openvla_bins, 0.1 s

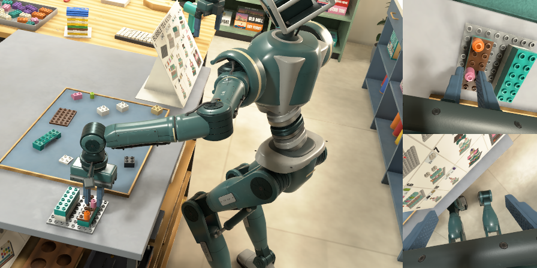R 22 -403 1876, -13 81 57, 66 -35 66, 110. L -291 179 1310, -13 81 57, -97 -21 8, 22. Base. Camera 979, 13 -81 -57

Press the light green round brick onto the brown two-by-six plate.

128 128 128 128 128 128 255 127 117 131 128 128 128 52 128 128 128
